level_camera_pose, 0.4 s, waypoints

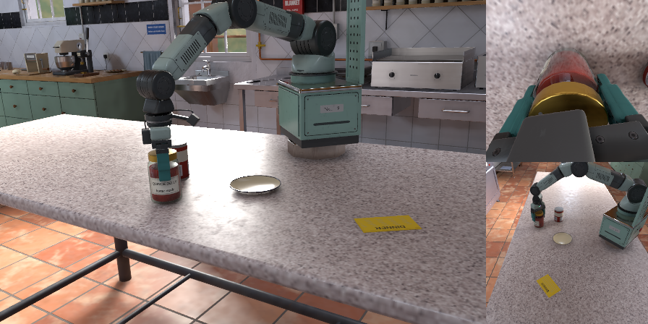R -221 363 1189, 0 100 0, -20 0 98, 82. Camera 1353, -1 28 96, 100 4 0
R445591547500600500480500598082

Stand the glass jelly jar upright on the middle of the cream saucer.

R457581551500600500480500598072
